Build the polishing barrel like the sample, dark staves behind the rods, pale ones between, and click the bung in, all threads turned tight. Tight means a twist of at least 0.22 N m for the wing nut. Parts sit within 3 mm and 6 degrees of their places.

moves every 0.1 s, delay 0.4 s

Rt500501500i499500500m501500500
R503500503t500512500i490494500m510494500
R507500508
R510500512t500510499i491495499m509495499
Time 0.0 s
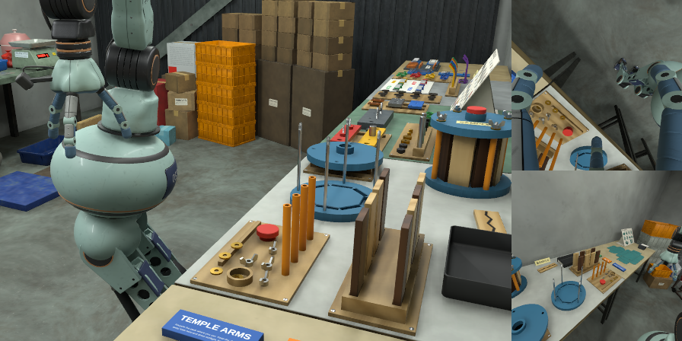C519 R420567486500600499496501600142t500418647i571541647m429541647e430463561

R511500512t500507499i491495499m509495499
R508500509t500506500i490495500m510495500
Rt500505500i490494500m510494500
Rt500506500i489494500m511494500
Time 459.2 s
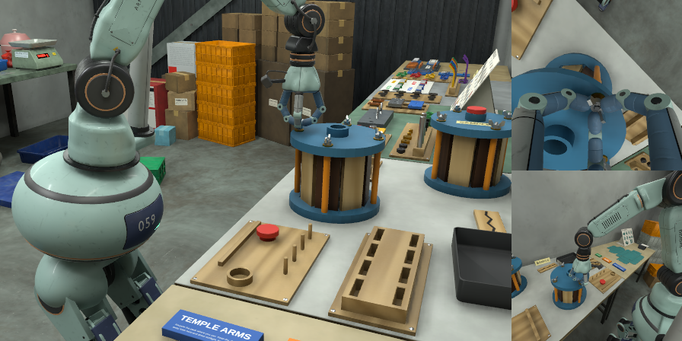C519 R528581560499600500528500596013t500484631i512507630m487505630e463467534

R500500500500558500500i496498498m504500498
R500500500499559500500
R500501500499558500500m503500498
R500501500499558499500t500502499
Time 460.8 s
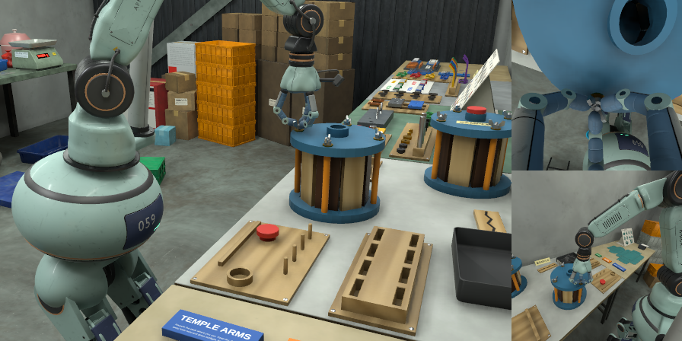C519 R527581561501600500434500425014t500483631i513507630m488505630e462467534

Rt500499500
Rt500501500
R500500500500498500500
R500500500500479500500
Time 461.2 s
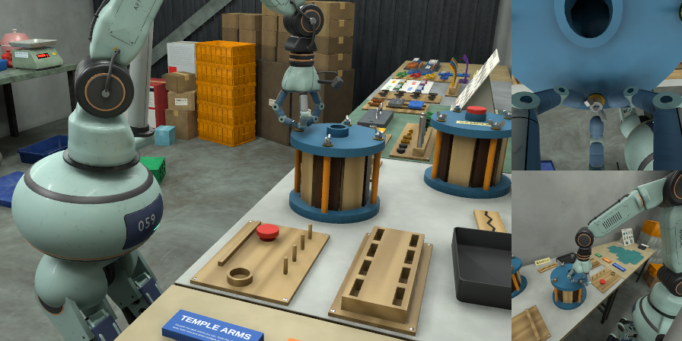C519 R528581560500600500418500442034t500474633i521512632m479512633e462467534

R500500500500458500500
R500500500501447500500
R500501500501444501500
R501501500500445501500
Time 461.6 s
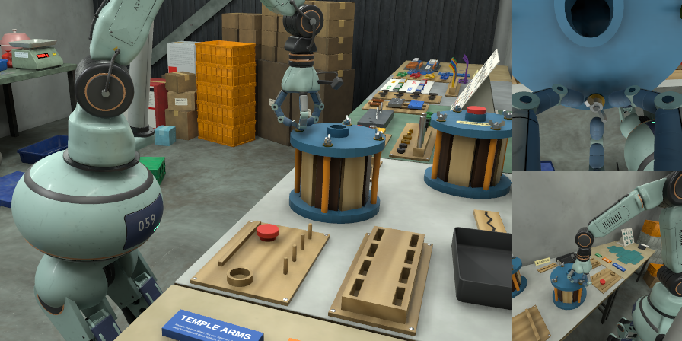C519 R527581560500600500419500442035t500474633i522512633m478513632e463467534

R501500500500444500500
R500500500501445500500
R499500500501444500500
R500500500500444500500
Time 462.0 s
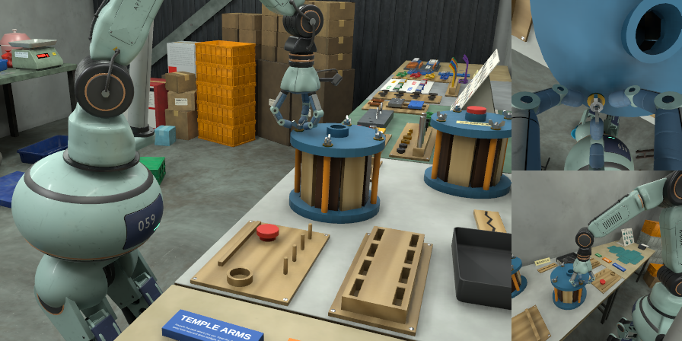C519 R527581560500600500476500403035t500474633i522512633m478513632e463467534

R500500500500445500500
R500500500500445501500
R500500500500445501500
R500500500501445500500
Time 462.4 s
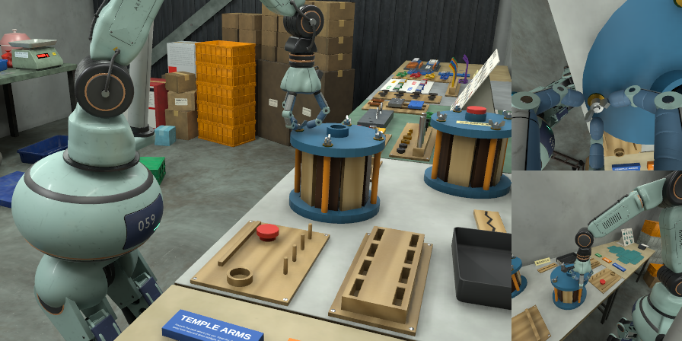C519 R528581560500600500564500423036t500474633i522513633m478513632e463467534

R500500500501445500500
R500500500500444500500
R500500500500445500500
R500500500500446501500
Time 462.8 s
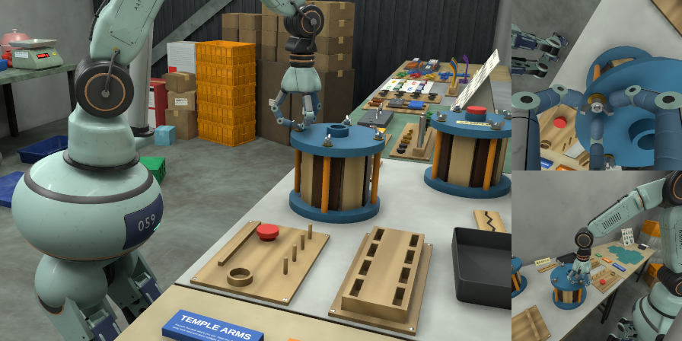C519 R528581560500600500599500485035t500474633i522513633m478513632e463467534

R500500500500445501500
R500500500500444500500
R500500500501445500500
R500500500500444500500
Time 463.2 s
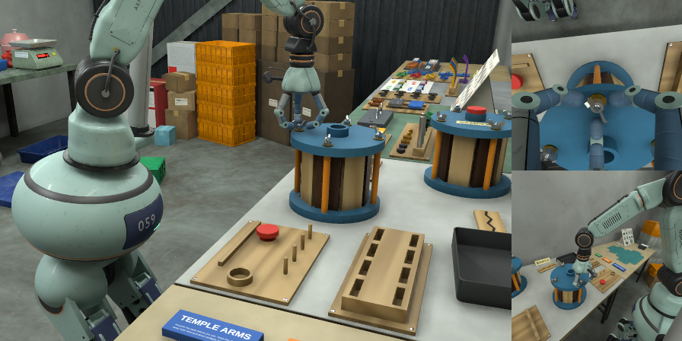C519 R528581560500600500578500562035t500474633i522513633m478513632e463467534

R500500500500444500500
R500500500500445500500
R500500500500445500500t500505500i496498500m504498500
R500500500500445501500i500499500m509495500
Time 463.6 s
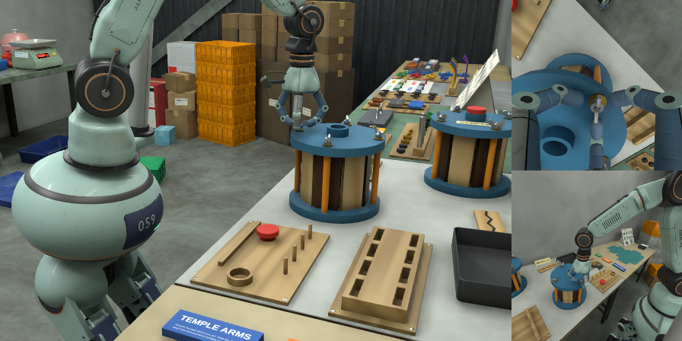C519 R528581560500600500508500600036t500474633i522513633m478513632e463467534

R500500500500448501500t500505500m504498500
R501500500501465500500t500504500m504497500
R500500500501486500500i500501500m503498500
Rt500503500
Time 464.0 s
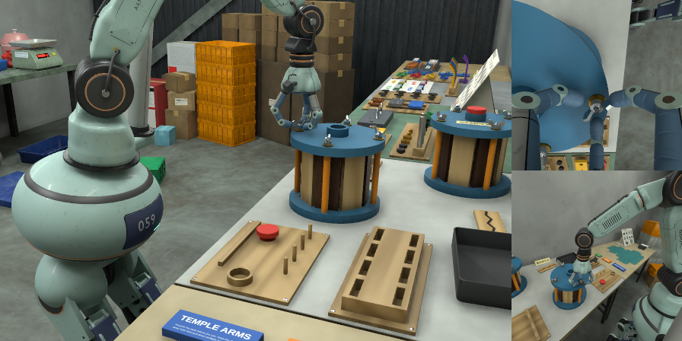C519 R528581560500600500432500573034t500475633i522513633m478513632e463467534

Rt500500499i498499499m501499499
Rt500503498i494496497m504498497
R500500500500503500500t500505496i490494495m508496495
R500500500499523500500m507496496
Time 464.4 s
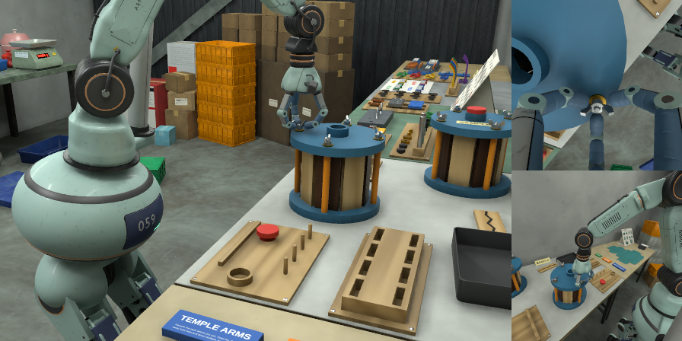C519 R528581560500600500404500530025t500481633i521512633m485508633e463467534

R500500500499546500500t500503499i496498499m504497498
R500500500500557499500i496500499m505496497
R500500500500559499500t500502499i494500498m506495496
R500500500499561500500t500503499i493499497m508495495
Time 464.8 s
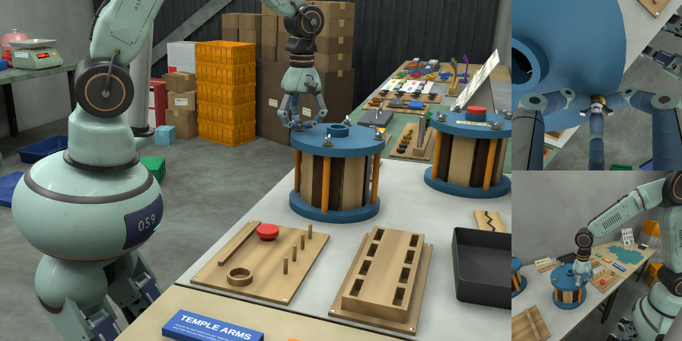C519 R528581560500600500405500531017t500484631i516509630m488507631e463467534

R501500500499561500500t500504498i492499496m509494494
R501500500500560500500
R500500500500560500500t500504498i491499496
R500500500500559500500t500504499i492501497m508494495
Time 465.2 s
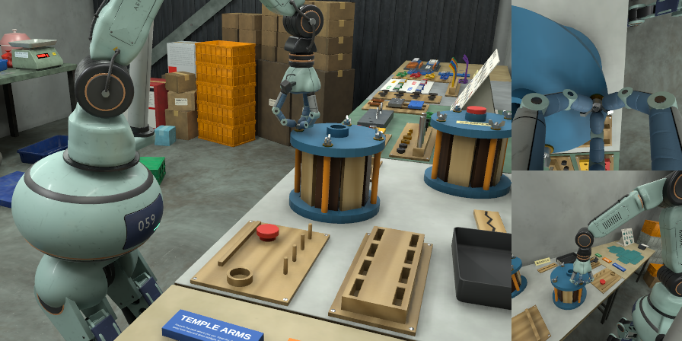C519 R527581561500600500463500593014t500486631i515507630m488507631e463467534

R500500500500559500500t500503499i494502498m507494496
R500500499500560500500t500502500i495503499m506495497
R501501499499560500500t500501500i496503499m504495497
R501501500499561500500t500499501i498503500m503496498
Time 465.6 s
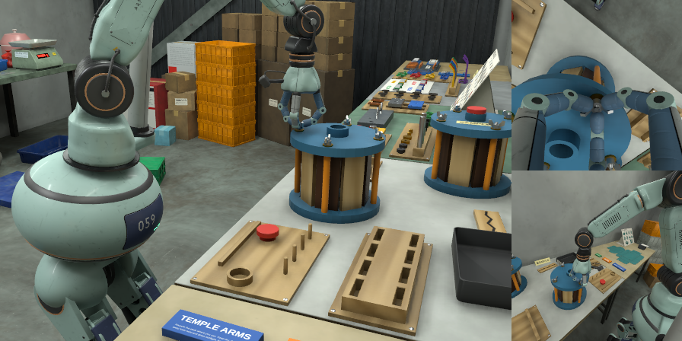C519 R527581561500600500540500592013t500486631i515506630m488507631e463467534

R500501499500560499500i499503500m502496498
R500501499500560499500t500498501i500503501m502497499
R500501499500560500500m501498499
R500501500500559500500
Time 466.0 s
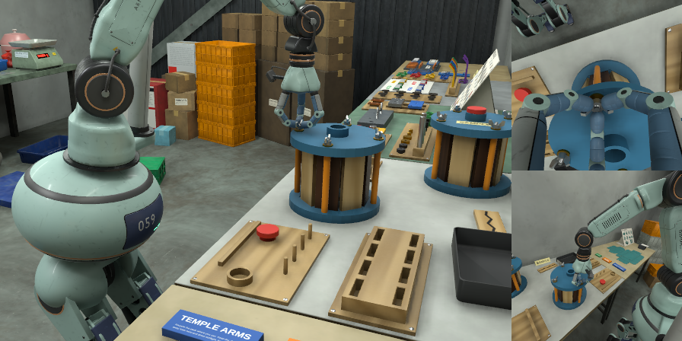C519 R527581561500600500596500526013t500486632i515507631m488507632e463467534

R500501500500560500500i500503501m501499500
R500500500500560500500t500500499i500502500m501500500
R500500500499561500500t500501499
R500501500499560500500i499501500m502499499
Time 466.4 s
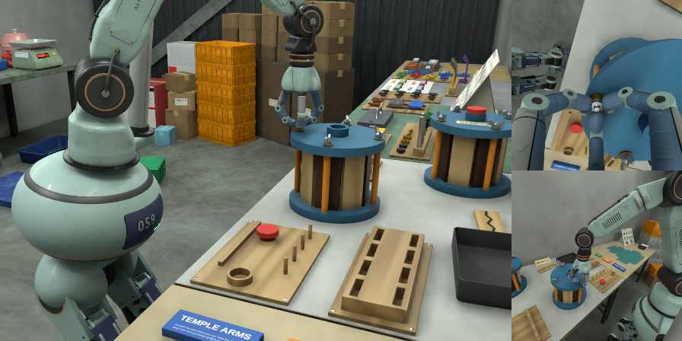C519 R528581561500600500574500433015t500484633i516507631m488506632e463467534

R500501499500561499500i498501500m503499499
R500500499500560499500t500499500i499502500m500500499
R500500500500558500500t500494500i503504501m494503500
R500501500500538500500t500490501i505506502m490506501
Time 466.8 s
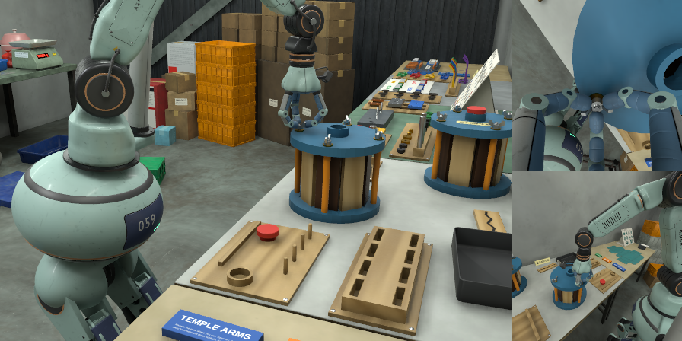C519 R528581561500600500506500400016t500484632i517507631m488507632e463467534

Ri505506501
Ri504506501
R499499500500500500500i503505500
Ri501502500
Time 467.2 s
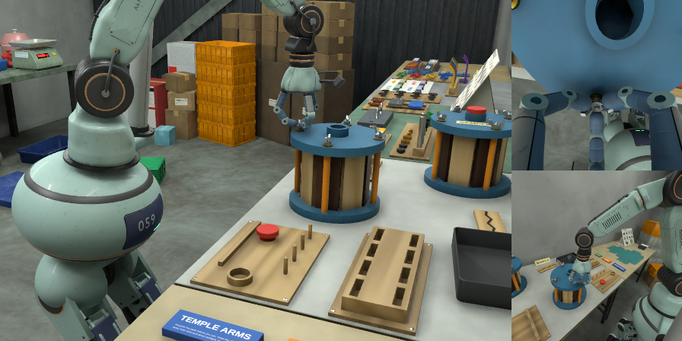C519 R528581561500600500427500432017t500483632i517507631m487507631e463467534

R500500500500497500500i500499500
R501501500500479500500
R500501500500457500500i499499500
R500500500500446500500
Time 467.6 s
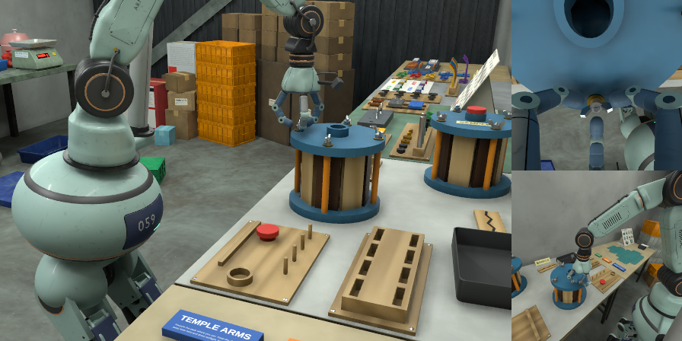C519 R527581560500600500418500442035t500475633i523514633m478512633e463467534

R500500500500443500500
R500500500500443500500
R500501500500444501500
R500500500501443501500
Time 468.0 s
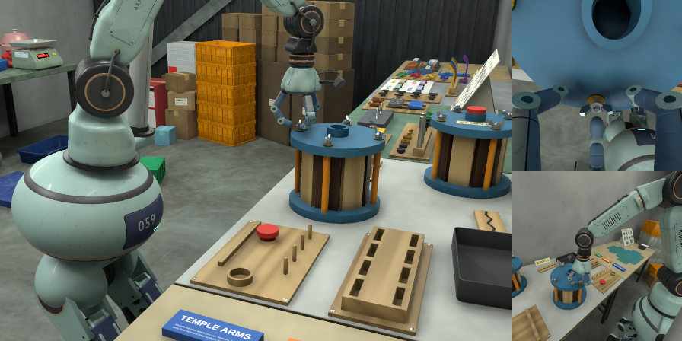C519 R528582560500600500440500420035t500475633i523513632m478512633e463467534

R500500500501443500500
R500500500501444500500
R500500500500443500500
R500500500500443500500
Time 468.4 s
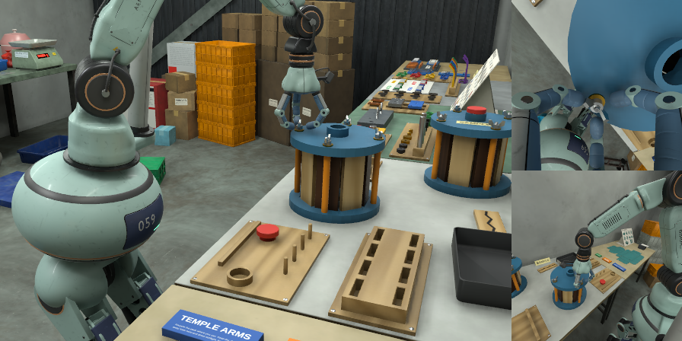C519 R527582561500600500531500405035t500475633i522513632m478512633e463467534

R500500500500443501500
R500500500500443501500
R500500500501443500500
R500500500501443500500
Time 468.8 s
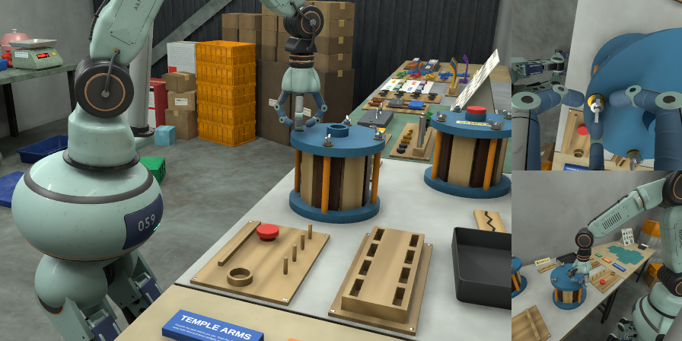C519 R528582560500600500592500460035t500475633i522513632m478513633e463467534

R500500500500443500500
R500500500500443500500i500499500
R500500500500443500500
R500500500500443501500
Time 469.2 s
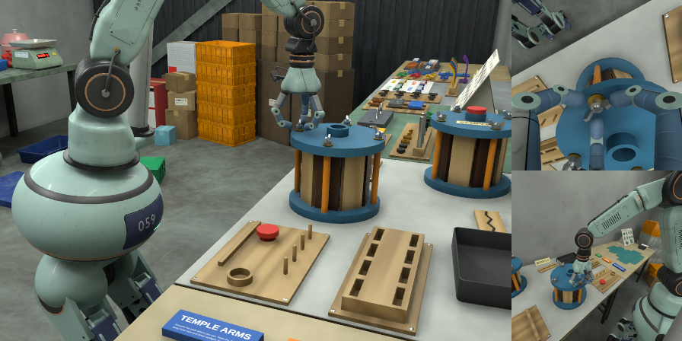C519 R528582561500600500595500532035t500475633i522513633m478513633e463467534

R500500500500443501500
R500500500500443500500
R500500500501443500500
R500500500501443500500
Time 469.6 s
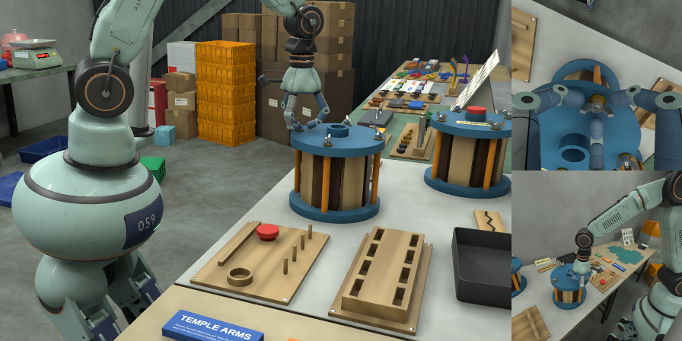C519 R527582560500600500529500596035t500475633i522513633m478513633e463467534

R500500500500443500500t500505500i496498500m505497500
R500500500500443500500m501500500
R500500500500446500500i496498500
R500500499500464500500t500503500i496498500
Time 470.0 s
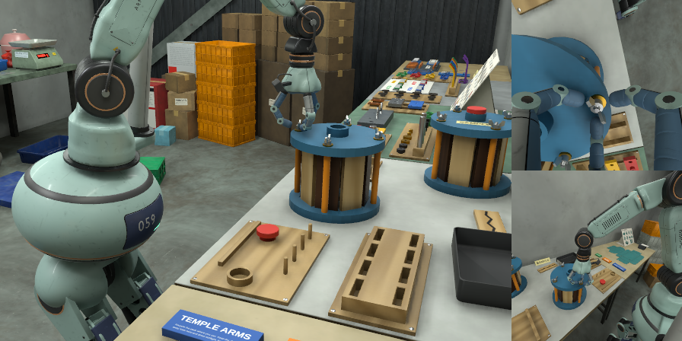C519 R527582560500600500457500590035t500475633i522512633m478513633e463467534

R500500500500487500500t500503500i496498500
R500500500t500503500i496498500
Rt500499499i499499499m502499499
Rt500502498i496498497m506496497
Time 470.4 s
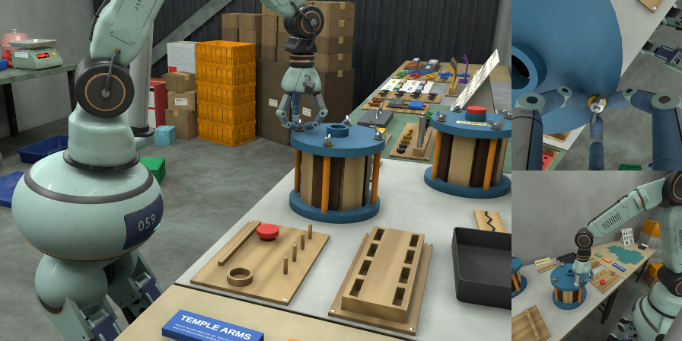C519 R528582561500600500404500528029t500479633i519511633m479512633e463467534

R500500500500503500500t500504497i493496495m510494495
R500500500500521500500t500507496i490494494m511494494
R500500500500543500500
R501500500500555500500t500505498i493496496m506495496
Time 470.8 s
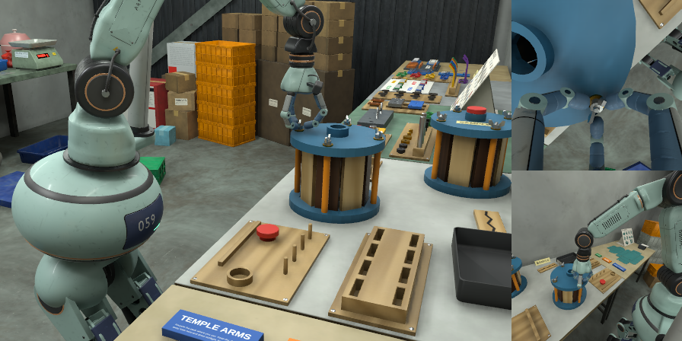C519 R527582560500600500401500517023t500482632i515509632m481511632e463467534

R501500500500558500500t500506498i493495496m504495498
R501500500499557500500m503494498
R501500500499557500500
R501501500500558500500t500504498i495496497m501495499
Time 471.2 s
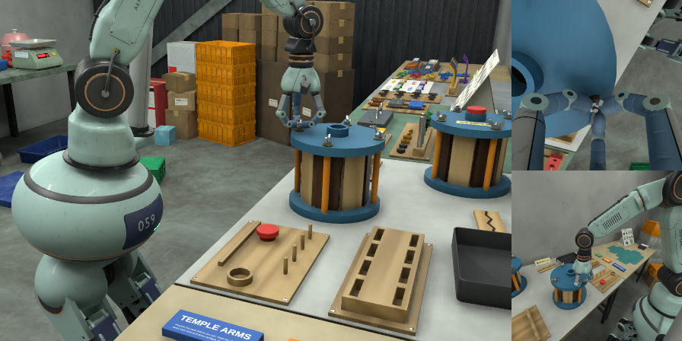C519 R527582560500600500417500555012t500485630i510507630m489509629e463467534

R501501499500558499500t500502499i497497498m499496500
R501501499500557500500t500501500i498498499m497497501
R501501499500557500500i499498499m496497501
R501501499500557500500t500500501i500499500m496498501
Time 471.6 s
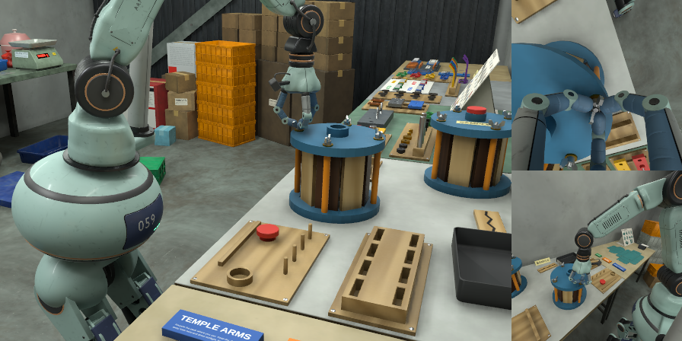C519 R527581561500600500497500600011t500486631i510507631m489509630e463467534

R500501498500558500500
R500501498500557500500m497498501
R500501498499558500500t500499500i501500500m497499501
R500501499500557500500i501500501
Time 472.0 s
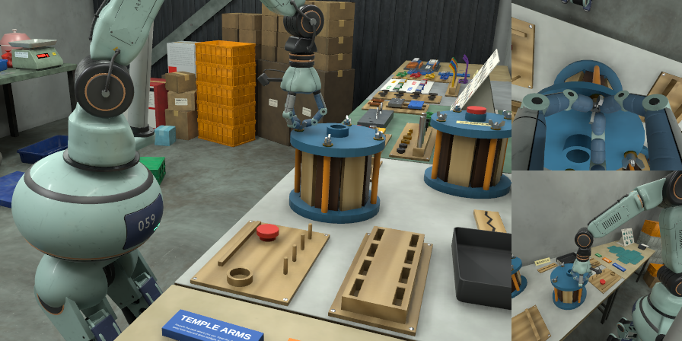C519 R528581561500600500573500568012t500486631i510507631m488509630e463467534

R499501499500557500500
R499501499500558500500i500500501m498499501
R499501499500557500500t500501500i499499499m499498500
R499501499499558500500
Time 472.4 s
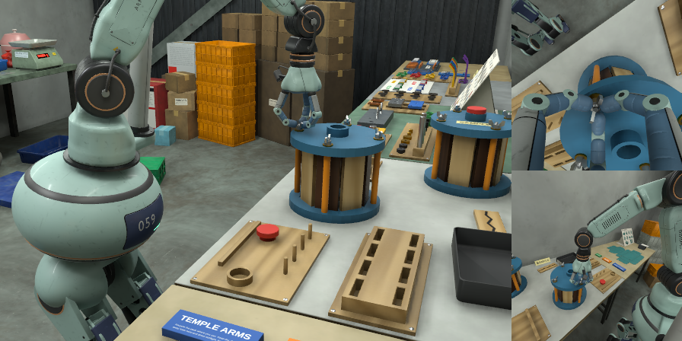C519 R528581561500600500600500492013t500485631i511507631m487510631e463467534

R499500500499558500500
R499500500500558499500i499500500m499498501
R499500500500558499500
R499501500499558500500
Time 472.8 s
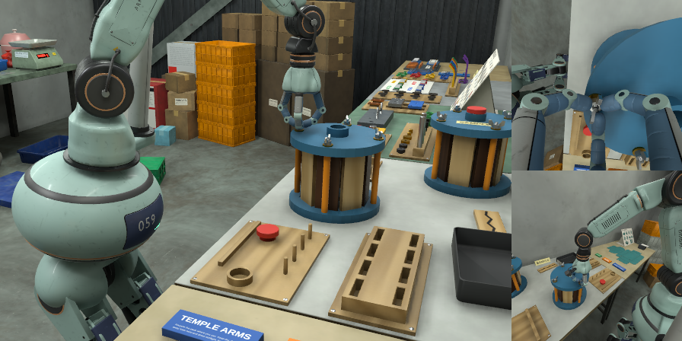C519 R528581560500600500560500420014t500485632i511506631m487510631e463467534

R499501501499557500500m499499500
R499501501500558500500
R500501501500554499500t500499500i501500500m499500500
R500501501499535500500t500497500i503501500m497501500
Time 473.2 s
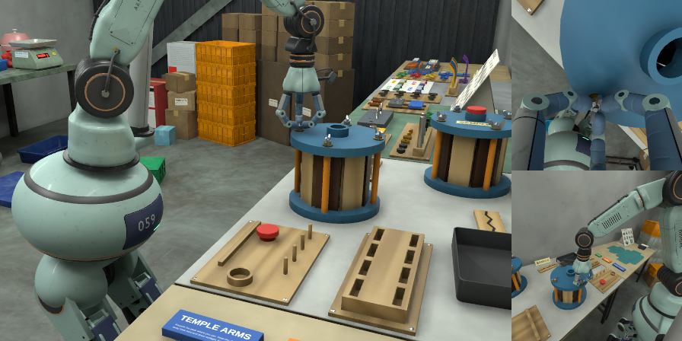C519 R528581560500600500479500402013t500485632i511506631m487510631e463467534

R500500501499514500500t500494500i505503500m495502500
R500500501500503500500t500491500i510506500m489503501
Rt500492501i508505501m487503502
Rm488502502
